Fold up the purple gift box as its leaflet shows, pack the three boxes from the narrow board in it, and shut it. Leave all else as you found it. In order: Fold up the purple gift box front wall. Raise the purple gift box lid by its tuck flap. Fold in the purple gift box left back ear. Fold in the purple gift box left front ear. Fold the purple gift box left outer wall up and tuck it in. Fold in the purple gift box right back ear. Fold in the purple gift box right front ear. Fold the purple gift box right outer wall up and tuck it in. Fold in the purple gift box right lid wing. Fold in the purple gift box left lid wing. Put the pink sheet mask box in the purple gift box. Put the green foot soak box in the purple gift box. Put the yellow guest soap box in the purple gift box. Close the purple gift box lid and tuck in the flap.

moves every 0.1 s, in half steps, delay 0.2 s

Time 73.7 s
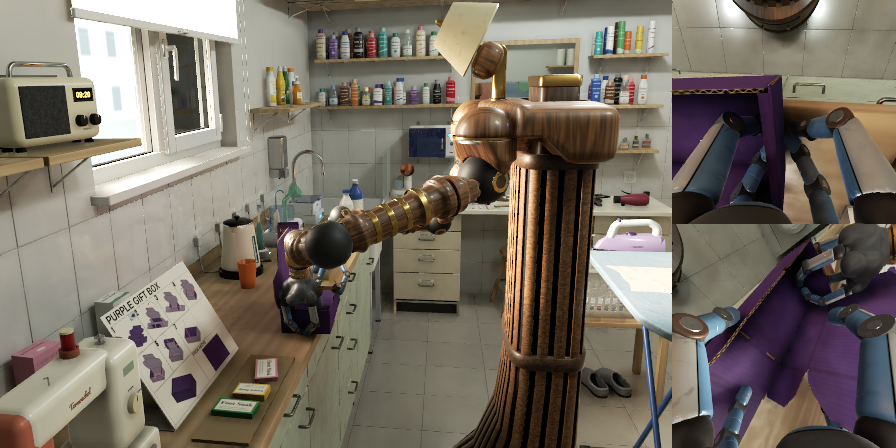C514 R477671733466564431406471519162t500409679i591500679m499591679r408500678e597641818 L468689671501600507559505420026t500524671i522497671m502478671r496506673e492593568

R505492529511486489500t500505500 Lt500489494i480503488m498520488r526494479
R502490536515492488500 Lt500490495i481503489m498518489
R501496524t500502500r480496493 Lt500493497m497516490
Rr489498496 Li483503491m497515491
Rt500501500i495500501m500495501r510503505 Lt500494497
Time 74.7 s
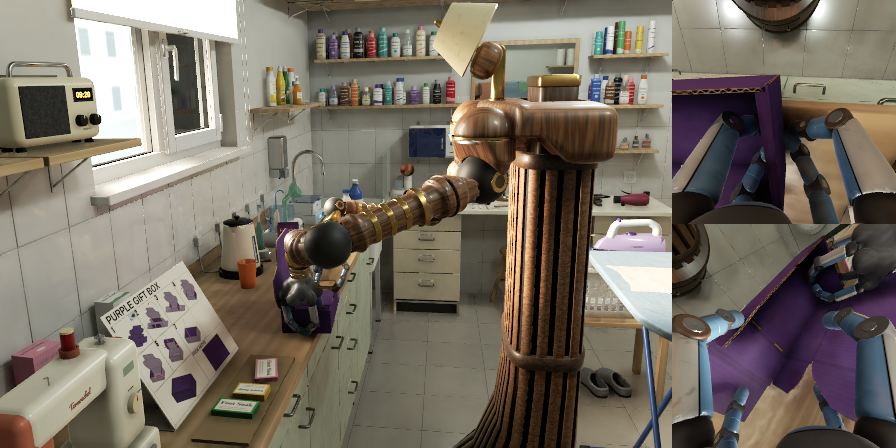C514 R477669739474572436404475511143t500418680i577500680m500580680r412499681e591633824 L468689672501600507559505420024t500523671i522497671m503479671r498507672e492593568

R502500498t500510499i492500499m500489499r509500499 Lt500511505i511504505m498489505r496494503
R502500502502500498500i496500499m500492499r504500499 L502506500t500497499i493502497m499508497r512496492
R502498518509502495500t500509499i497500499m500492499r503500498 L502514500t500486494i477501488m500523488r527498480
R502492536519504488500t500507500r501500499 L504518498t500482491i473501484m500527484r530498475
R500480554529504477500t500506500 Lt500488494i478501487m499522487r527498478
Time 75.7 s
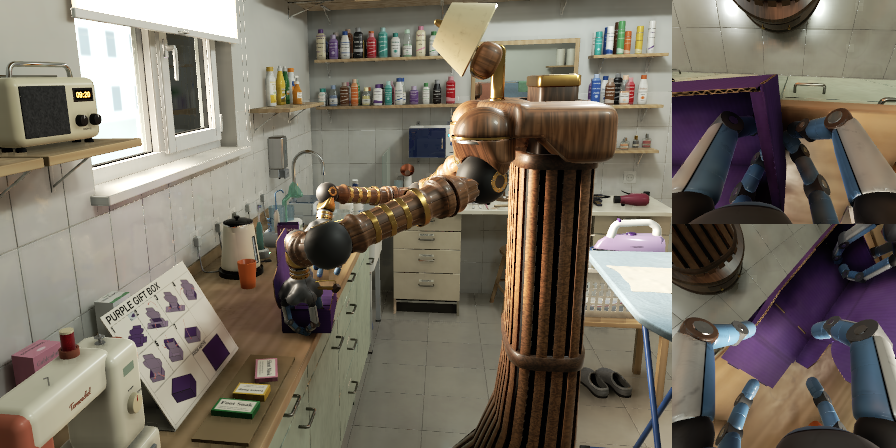C514 R483666751487588455401491511116t500432679i566500679m500567679r427500679e585616833 L468689672501600507559505419023t500522671i522496671m503479671r498506672e492593569

R494502499506500501500t500493500i508500500m500508500r496500500 L490504501500514498500t500503502i500504500m498500500r506494496
R490502501t500498500i503500500m500503500r498500500 L488506501500512498500t500490496i483504491m499517491r521496484
R490500499504500500500t500494500i507500500m500507500r493500500 L492508499500508500500t500483492i474503485m499526485r528498477
R492498499506502503500t500498500i502500500m500502500r498500500 Lm499521487
R494498499506502503500 Lt500500499i488503494m498510495r510496490
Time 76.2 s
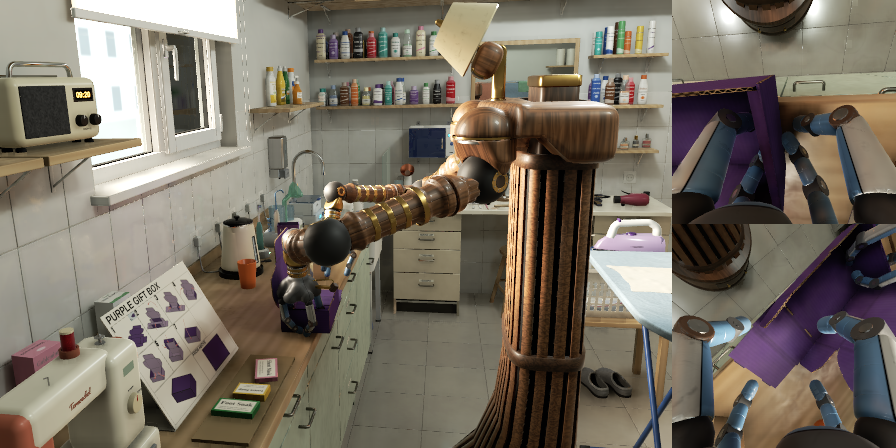C514 R485667751486590459401490511131t500425679i575500679m500575679r425500679e583615833 L466689672502600507551505414027t500524672i525498672m502477672r497504673e491592570

R496498500504500502500t500503500i497500500m500497500r502500500 Lt500513505i506503503m497492504r482495503
R494500499504500502500t500503500i495500500m500495500r504500500 Lt500521508i518504507m497480507r462495507
R492500499506502503500t500511499i485500499m500485499r515500499 Lt500520508i522504509m498477509r462495508
R492500499t500504500i497500500m500497500r504500500 Lt500519507i521503507m499477507r470496505
R492500499504500500500t500506500i493500500m500493500r507500500 L502506496t500515505i517501505m500482505r479497503
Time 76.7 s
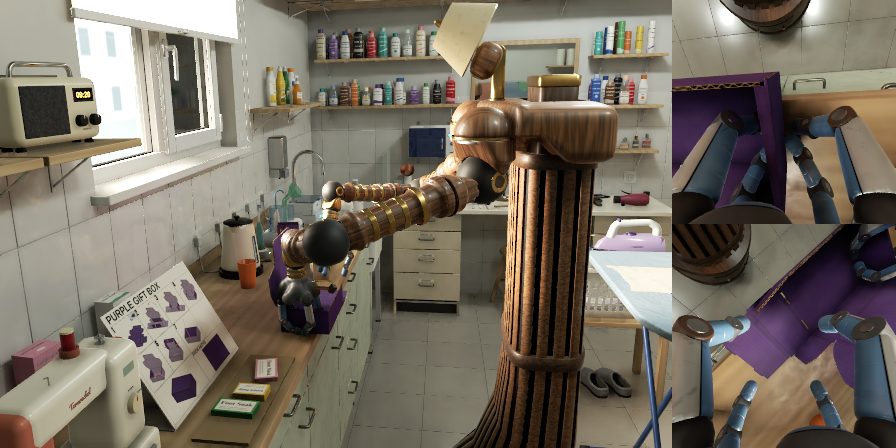C514 R482667752484591463401487511129t500425679i574500679m500574679r425500679e581614833 L466688672502600507551505414041t500532674i530499674m500470674r476502675e491592570

R490500499506500503500t500501500i501500500m500501500r499500500 L506492499498498500500t500512505i515501504m500485504r484498503
R490498499506500503500t500502500i498500500m500498500r503500500 L508472499496498502500t500510504r488499502
R494498499506502503500t500502500i496500500m500496500r504500500 L510454501496496502500t500497499i494500498m500506498r504501499e492472503
R496498500t500507500i489500499m500489499r511500499 L510446499496496502500t500486495i479499494m500520494r518501495e489462507
R496498500504500502500t500504500i497500500m500497500r503500500 L512448499496496502500t500494499i494499499m500506499r502501500
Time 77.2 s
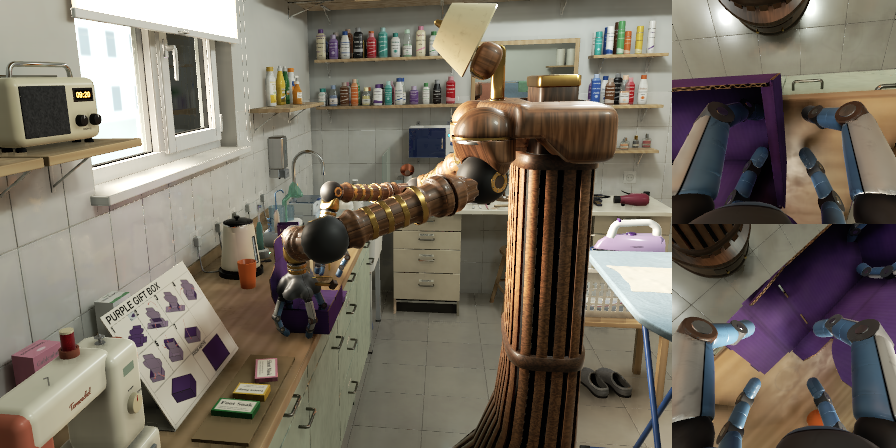C514 R479667752482593467402485511115t500432679i567500679m500567679r433500679e578612833 L467684672501600504552503414080t500549681i551501681m500449681r449499679e490588570

R492498501506500503500t500508499i489500498m500489498r511500498 L510450499496496502500i501499500m500500501r501501501
R492500499506502503500t500502500i500499500m500500501r500500501 L505456494496496500500t500503501r497500502
R492500499506502501500t500505499i493500499m500493499r507500499 L501464488496498500500
R494498499t500512498i484500497m500484497r516500497 L498472482m500499500
R494498499504500502500t500504501i498500501m500498501r503500501 L497478473
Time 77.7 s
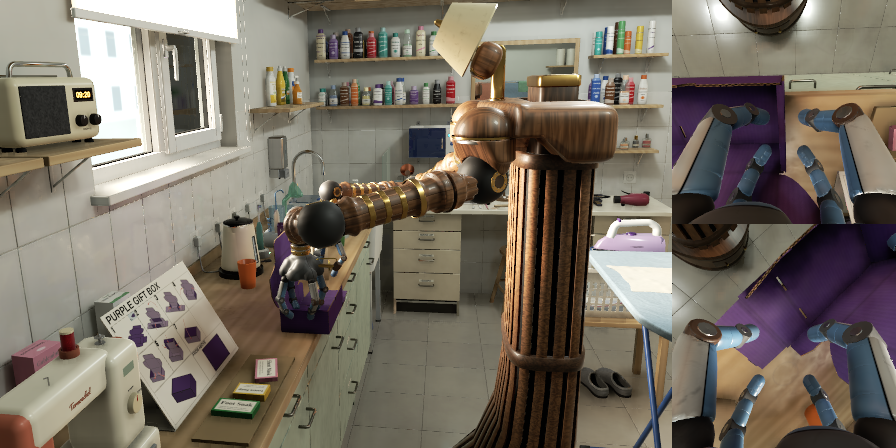C514 R477667753480594471402483512098t500440678i557500678m500558678r442500678e576611832 L469671672500600501555501416063t500542679i542500678m500459679r457500679e489580570

R494498499506500503500t500501501i499500501m500499501r502500501 L495486473
R494498499506500503500t500499501i504500502m500504502r496500502 L494492477e505492489
R492498499504502502500t500502500i497500500m500497500r502500500 L496502485e503498494
R492498499504502502500t500506499i491500498m500490498r509500498 L499512492e500504502
R492498501506500503500t500504500i498500500m500498500r502500500 L502514496
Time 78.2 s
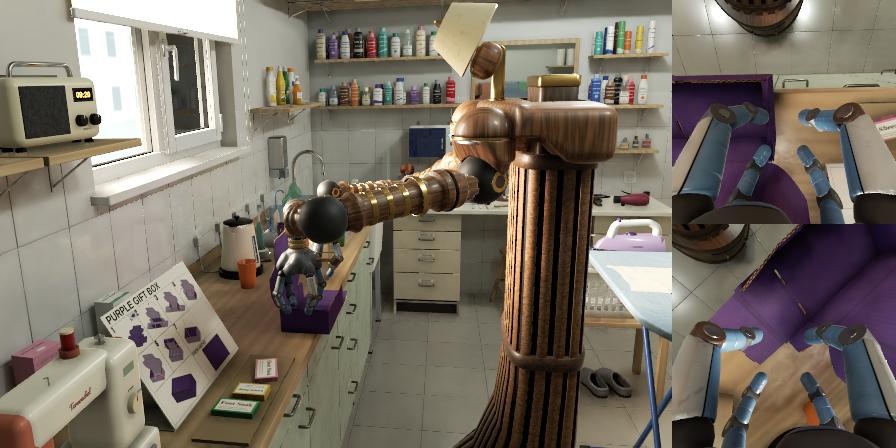C514 R475667753479595476402481512086t500446679i552500678m500552679r449500679e573610832 L467666666500600500555500416064t500542679i542500678m500458679r457500679e491577565

R494498501506500503500t500507499i491500498m500491498r509500498 L502512498
R496500500504502502500t500500501i503500502m500504501r496500501 L502512498
R498500498504502502500r496500501 L502516498i500500501
L502520498
R500498500502500500500 L502524496m501498501
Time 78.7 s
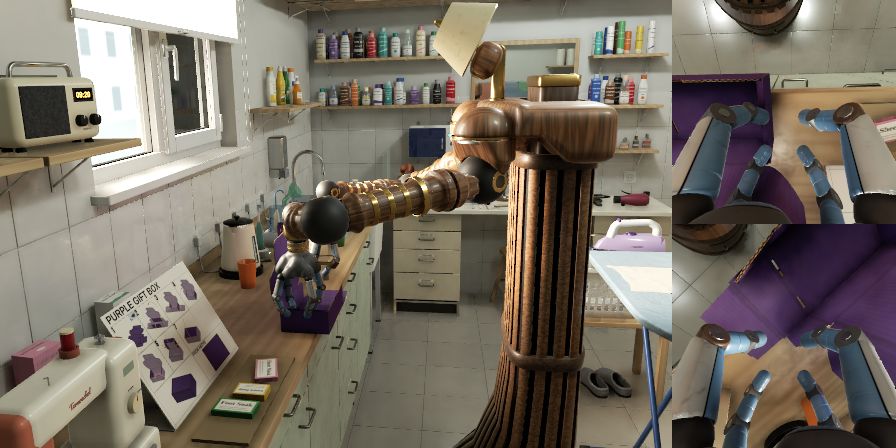C514 R473667754477595480403479512074t500452678i545500678m500546678r454500678e571609832 L467669666500600501555501416063t500542679i542500678m499459678r457500679e491578565

Li501499502
R498500498 Lm502497502
Li502498503m503496503
hold
Li503497504
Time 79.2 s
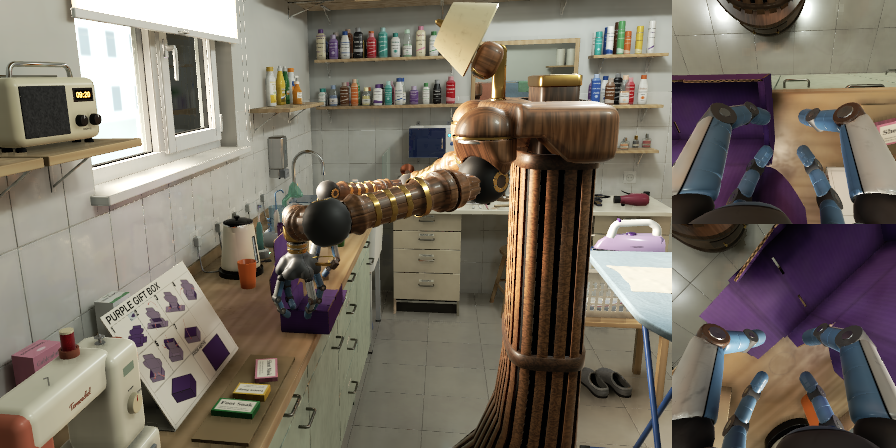C514 R473667754477595481403479512079t500451679i549500679m500549679r451500679e571609831 L467669666500600503555502416063t500542679i541501677m498460677r457500679e492579564

Lm503495503
L502518496m504495503
L506498499494498501500m504495503
L512480503494496501500t500503500i507498503m504492503r497500500
L515476526492496501500t500509500i513499501m502487501r492500500
L515482546490498503500t500514500i514501499m499487499r487500500e467482563
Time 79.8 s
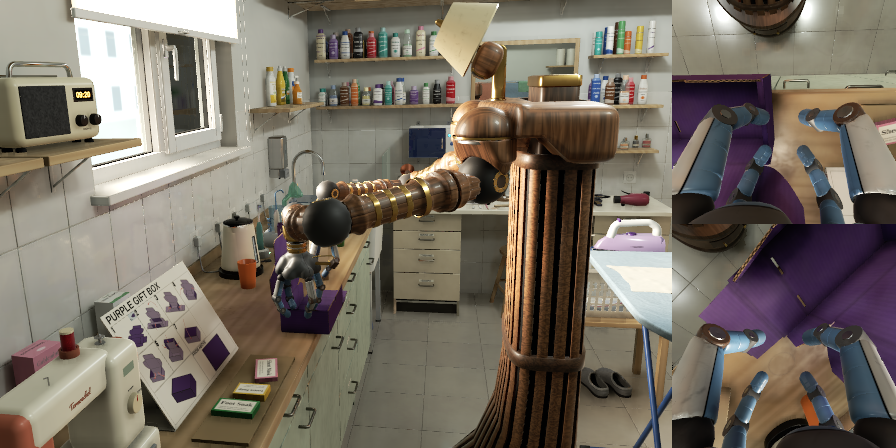C514 R472667754477595481403479512079t500451679i549500679m500549679r451500679e570609831 L468668666501600502556501417067t500542679i543499680m502456680r457500679e491578565

L514492558490500503500t500512500i510502498m498491498r488500500e463486578
R504498500 L512496554490500503500i505502498m498496498e470494571
L508498533t500502500r497500500e483500544
Lm499500500
hold
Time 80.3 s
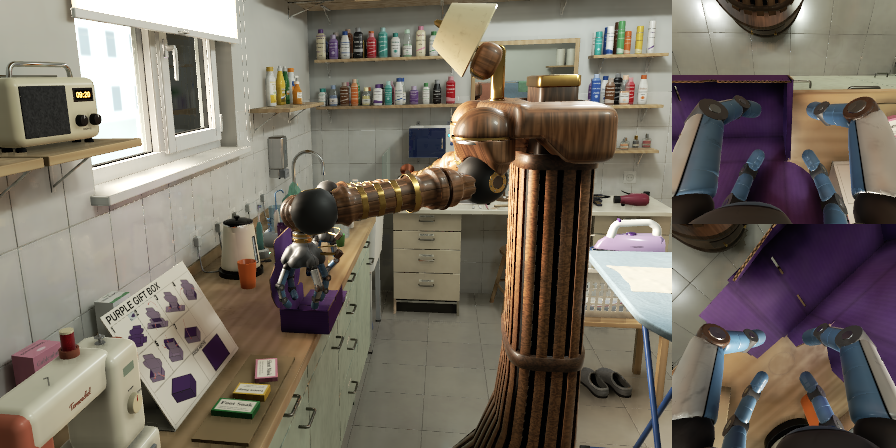C514 R472667754477595481403479512079t500451679i549500679m500549679r451500679e571608832 L471665678499600493557495418095t500557679i557500679m501442679r443500679e484575581

L502502496
L502522498
R502504500 L502546498
R500528500500498500500 L500556498
R498552500e499522492 L502556498e501530510
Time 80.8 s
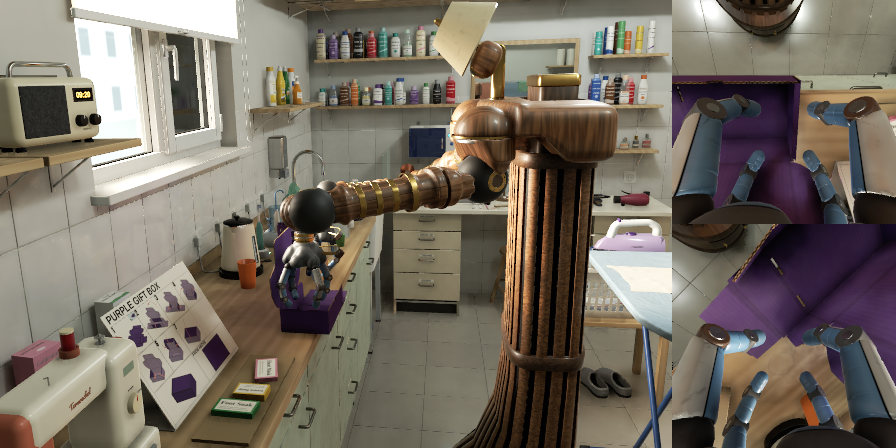C514 R472667754477595481403479512079t500451679i549500679m500549679r451500679e571608832 L471668678499600493557495418095t500557679i558500679m500442679r443500679e484579581

R499558494500498500500e497524490 L502556498e501528510
R500548486500498500500 L502552498e501528510
R498530466 L502544498
R497514453 L502534498
R498504466 L500530496
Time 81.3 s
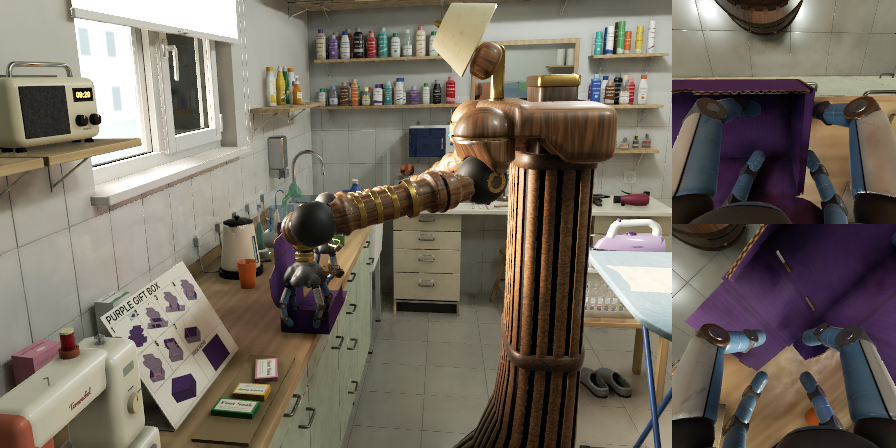C514 R472680752478595480403479510079t500451679i549500679m500549679r451500679e570614828 L471684678499600493557495418095t500557679i558500679m500442679r443500679e485586583

L503532494
L503532494i500498501
Li501497503m502498502
Li501496503
Li502495504m503497503
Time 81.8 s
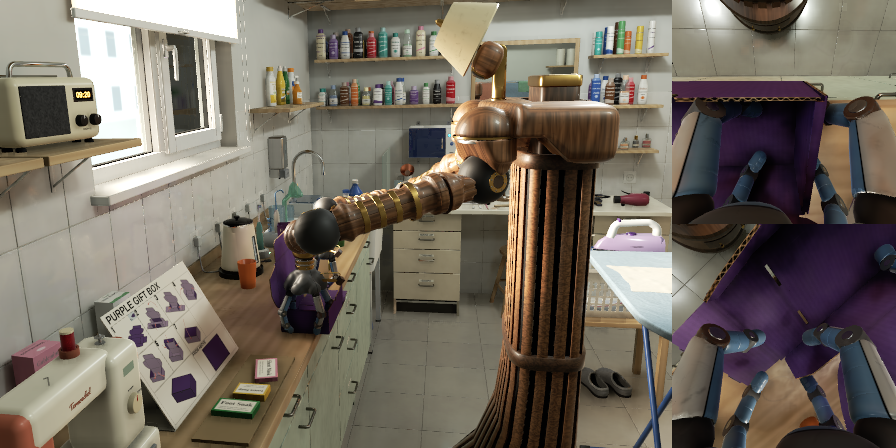C514 R471681747477595480403479510079t500451679i549500679m500549679r451500679e567616827 L471687679499600497557498418093t500557679i556503676m498445677r443500679e486589581

R502498496 Lm503496503
R509496493500498502500 Li502494504m504496503
R519498492498494504500 Lm504495503
R534500498497480508500 Lm504495504
R548502501499466512500e551494526 Li503493504
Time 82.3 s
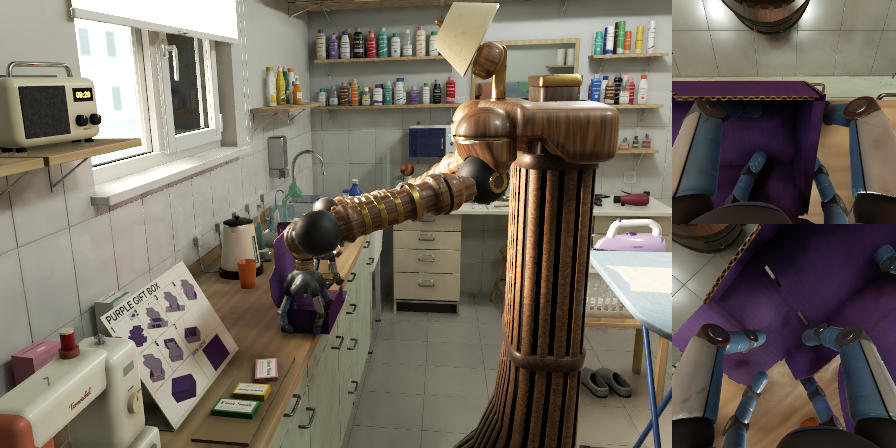C514 R472681746477595480403478509079t500451679i549500679m500549679r451500679e569616827 L471687679500600498557499418093t500557679i556502678m498444678r443500679e486589581

R551504496501458510500e542486525 Lm504495504
R546504485503454506500e518482516 Lm505494503
R529504477510454503500m501497500e481472506 Li503492503
R509504473518456500500e444462496 Lm505493502
R488504466523458496500e410456480
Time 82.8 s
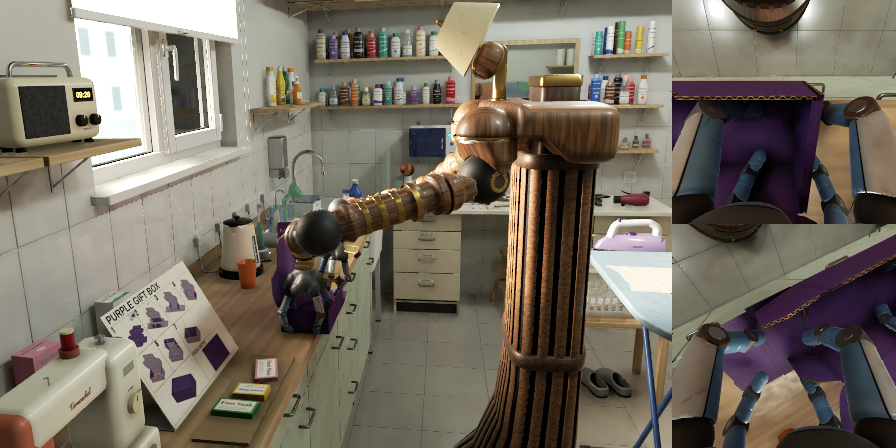C514 R484682744477593473408470475081t500451679i549500679m499552679r451500679e576612832 L471686678499600498557499418093t500557679i556502679m499444679r443500679e486589580

R476504465525464495500m502498500e395456468 Li504492503
R484504462521478494500 Li504491503
R498504460517494496500m502501500 Lm506492503
R491502459
R476500459m501503500
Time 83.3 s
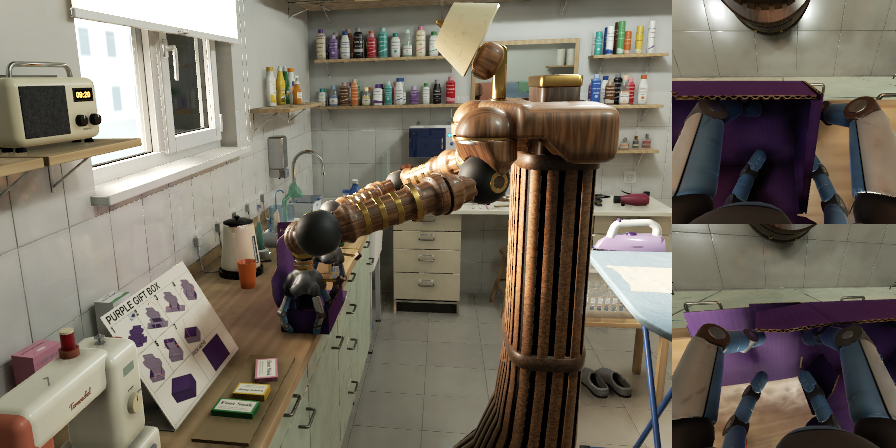C514 R482683734487598487419482444076t500451679i549500679m500547679r451500679e555604825 L470686678500600498556499417094t500557679i557501679m499444679r443500679e486589580

R469500468 Li504491502m506492502
R470500479m500503500
R475500487 Li504491502
R481500494500500500500m498504501
R488500499
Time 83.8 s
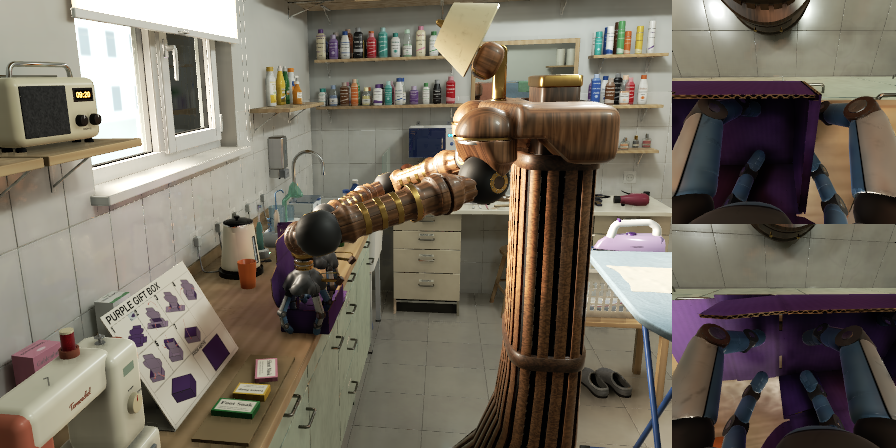C514 R476684727487598488419483444076t500451679i549500679m502546678r451500679e546605818 L470687678500600498557499418094t500557679i558500679m500443679r443500679e486589580

R498500502m497508502
R517500512m497509502e511492511
R536500522m496508501
R541498533m498505500
R536500540m499502500
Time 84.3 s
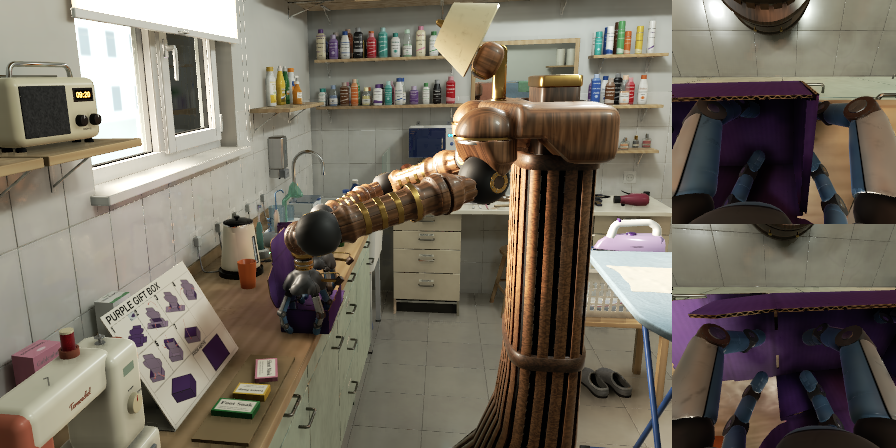C514 R477684728487598488419483444081t500451679i549500679m500551680r451500679e548604821 L470687678500600498557499418095t500557679i558499679m500443679r443500679e486589580

R521500545 Li503494503
R513494542500500498500i501498500m500499500
R504460537499498492500m501496500
R499426530500498486500i502497499e492444517 Lm506493503
R516422522500500486500i501499499
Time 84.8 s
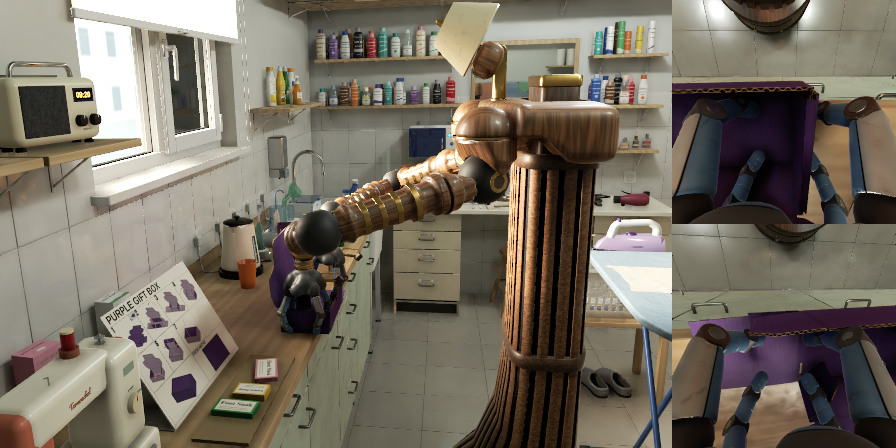C514 R484682738489599488419484444083t500451679i549501679m499553679r451500679e557602828 L470687678500600498557499418095t500557679i558499679m500443679r443500679e486589580

R543438513499500488500 Li504494503
R576462504i500501500 Li503494502
R595482499e549496528 Li503495502
R567494497e534500518
R524498499e509498505
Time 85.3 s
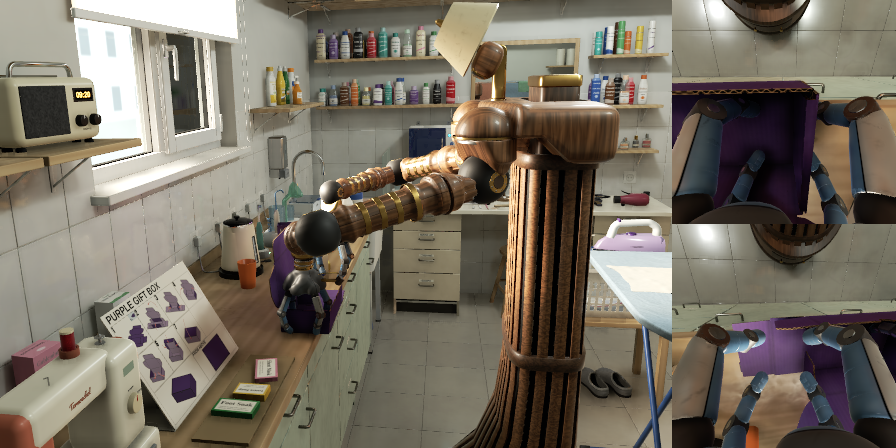C514 R496666743497599487418490444080t500451679i550500678m500550679r451500679e564593834 L470686678500600498557499418095t500557679i558499679m500443679r443500679e486589580

hold
hold
hold
Lm506492503
R525504497
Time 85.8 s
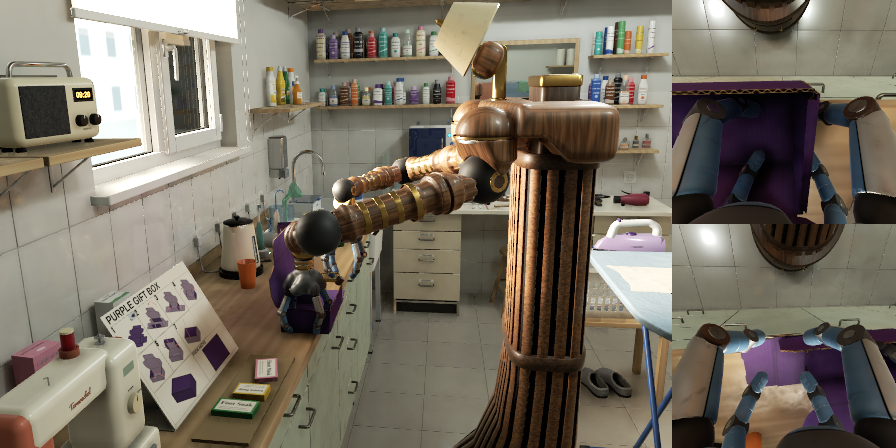C514 R502666742498599487418490444080t500451679i550500678m500550679r451500679e566593835 L470686678499600498557499418094t500557679i558500679m500443679r443500679e486589580

R569512496 Li503495503m506491502
R587528494
R573546494e545528511 Lm505491502
R547564493e528532501
R523574494e517538494
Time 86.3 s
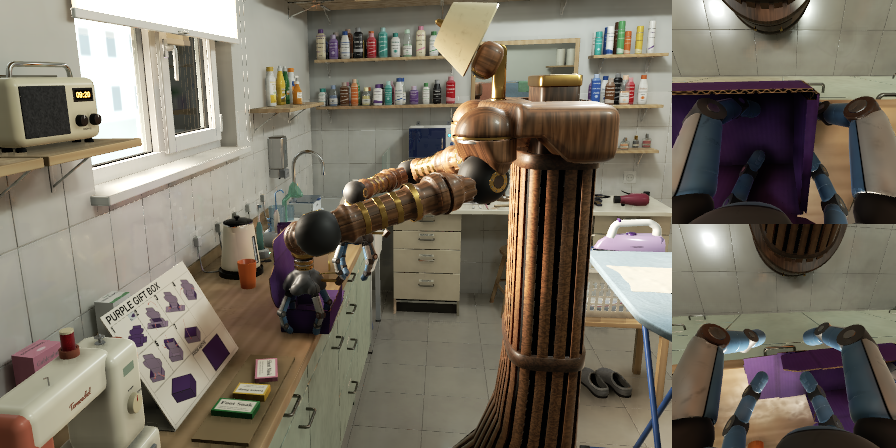C514 R515670741497599487418490444080t500451679i550500678m500550679r451500679e575598837 L470686678499600498557499418095t500557679i557499679m500443679r443500679e486589580

R506560497e509530493 Li504496503
R498528500
R481506512 Lm506491503
R451500525 Li504496503
R433498521
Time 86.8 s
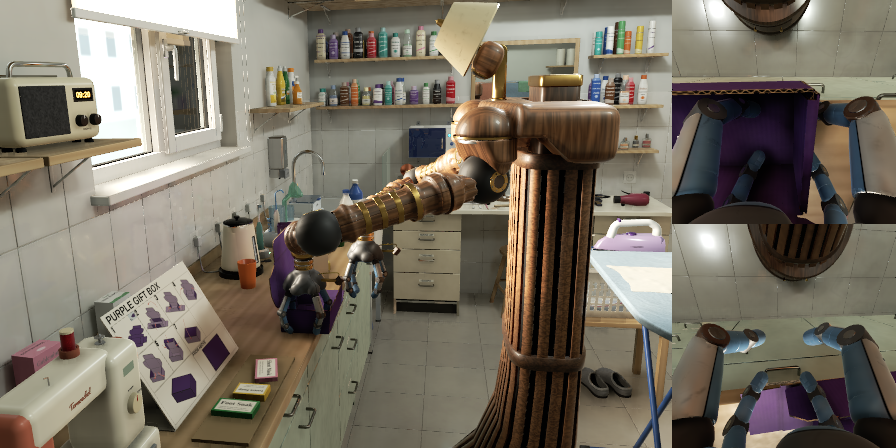C514 R519684741498599487418490444080t500451679i550500678m500550679r451500679e578603836 L470687678500600498557499418095t500557679i557499679m500443679r443500679e486589580

R429498504m500500499
R438500483 Li504497503
R445500466
R459500455m499502500e441504469
R472500449e445506470
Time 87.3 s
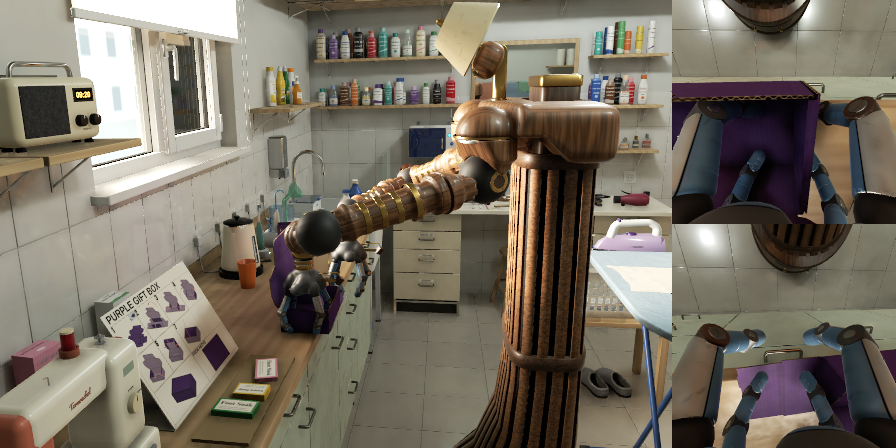C514 R503684742498599487418491444078t500451679i550500678m500548678r451500679e566603832 L470686678500600498557499418094t500557679i557500679m500443679r443500679e486589580

R486500446e455510471
R500500444m501502501e463514472
R512498449e472512477 Li504497502m506490502
R521500456e480512482
R522500466e489512489
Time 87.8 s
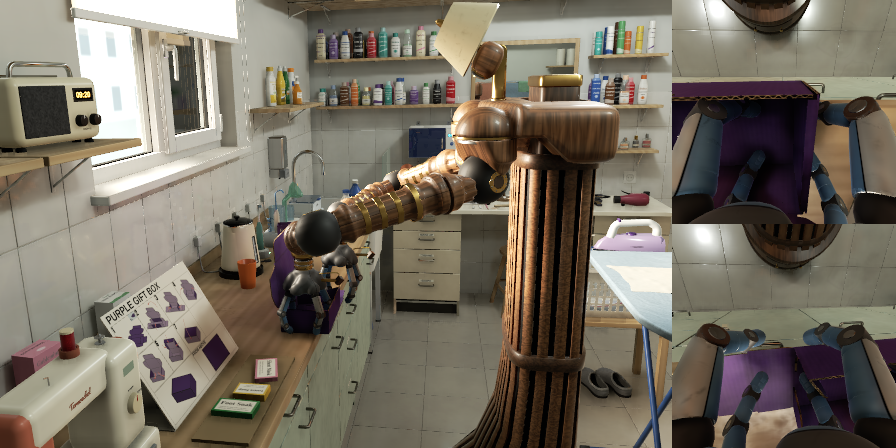C514 R498684728498599487418491444079t500451679i550500678m499550679r451500679e554606824 L470686678500600498557499418094t500557679i557500679m500443679r443500679e486589580

R521500478e495508493
R516500486m502500500e498504498 Lm506490503
hold
R495500508
R477500524m504499500 Lm506489503
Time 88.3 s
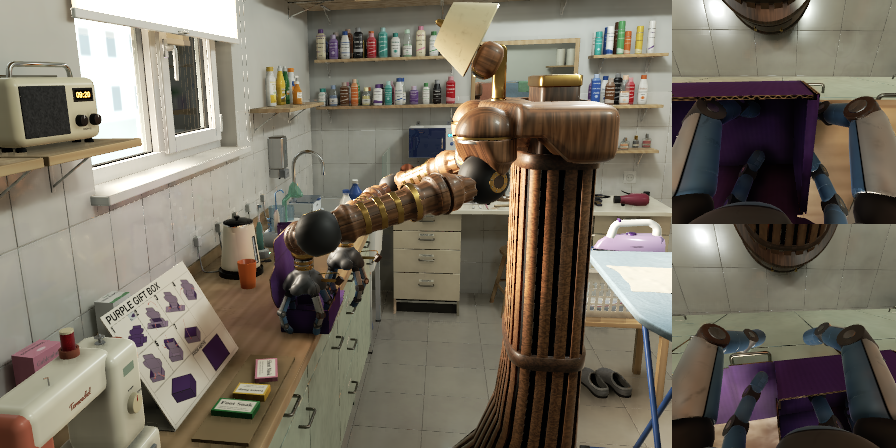C514 R502684721497599487417490444080t500451679i550500678m498551679r451500679e553607822 L470687678500600498557499418095t500557679i558500678m500443678r443500679e486589580

R469500539
R477500546
R488500549m501498499 Lm505489503
R501500546m500499499 Li503498503
R504500535m499499500e524488521
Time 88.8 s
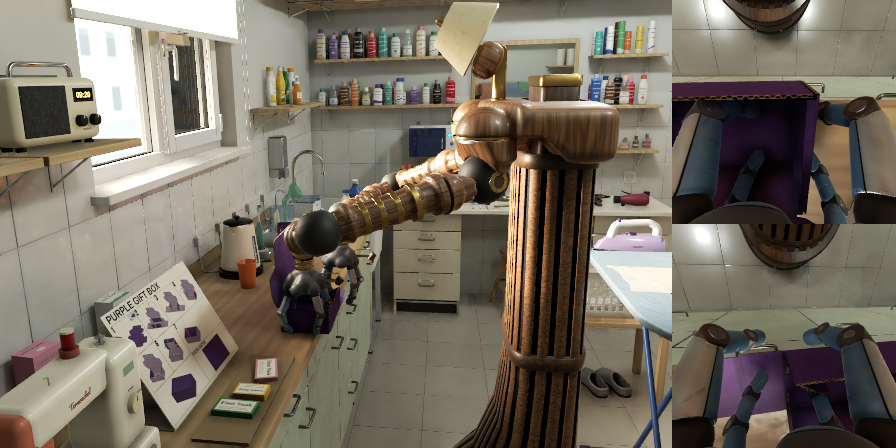C514 R497684730498599487418491444080t500451679i550500678m501550679r451500679e557605826 L470687678499600498557499418095t500557679i558500678m500443679r443500679e486589580

R502500516
R500500504500500500500m499500500
hold
R500500498
R502490500498500500500
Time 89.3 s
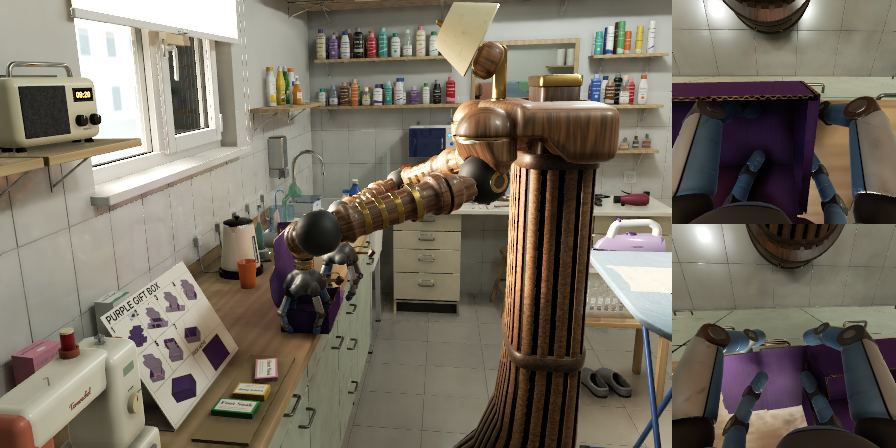C514 R497684736497599486418490444079t500451679i550500678m500549679r451500679e561604829 L470687678500600498557499418095t500557679i557500678m500443679r443500679e486589580

R511452513490502501500
R521422530481504504500e570474544
R531434544471508507500e606458560
R535458550461512510500e636452563
R536478554456514511500e655462554
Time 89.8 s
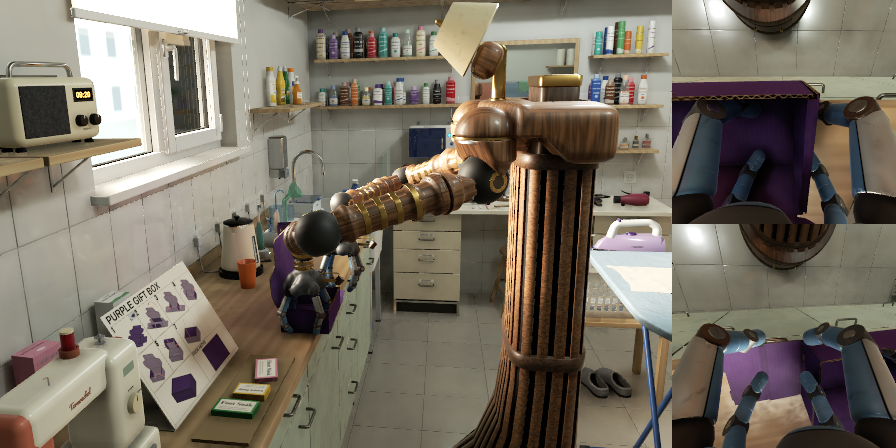C514 R500672740495597477417483447079t500451679i550500678m500549679r451500679e575598837 L470687678500600498557499418094t500557679i558500679m500443679r443500679e486589580

R536494554454514513500e661478536 Lm505488503
R536504554452516513500e659492520
R536516556452518515500e657510503 Li504498504
R538532557450520519500e659542482
R538546555449522520500e656576459
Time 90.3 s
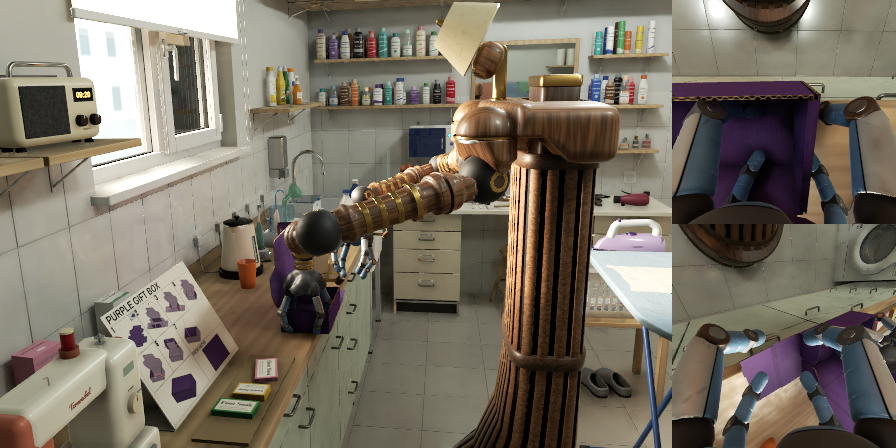C514 R511669754476576439415453475079t500451679i550500678m500549679r451500679e617593845 L470687678500600498557499418095t500557679i557500679m500443679r443500679e486589580

R531552546455522521500e629592444 Li504499503
R521554530464520518500e593594438 Lm506488503
R516556520470516515500e567590437 Li505499503
R514558518474514513500e539560456
R506574517485510510500e507542475 Li505499503
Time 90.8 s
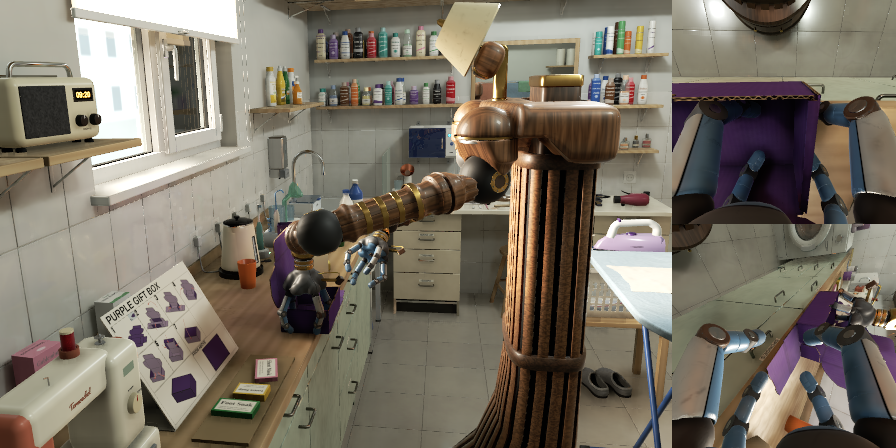C514 R517680764454545423423436509079t500451679i550500678m500549679r451500679e648616830 L470686678500600498557498418095t500557679i557500679m499443679r443500679e486589580

R498590516496504504500e484546478
R487586505e472550479
R481568494e468542484 Li505499502
R472544481e464530494 Li506499502m506487503
R465518472e464516502
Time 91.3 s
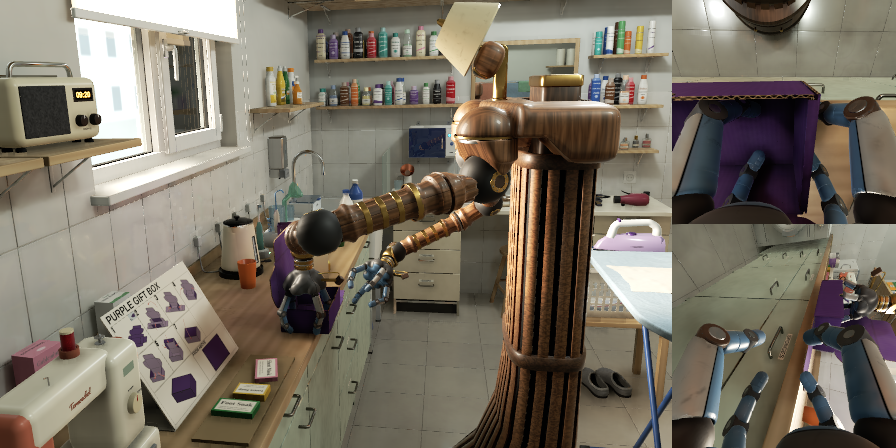C514 R517701767447533422428433520079t500451679i550500678m500549679r451500679e645629823 L470686678500600498557499418094t500557679i557500679m500443679r443500679e486589580

R468486464504498496500e466488518
R478456463506496497500e468460537
R485430474511490493500 Lm505486503
R482414478517478490500m503503501
R466404478528462487500m503504502e383386575
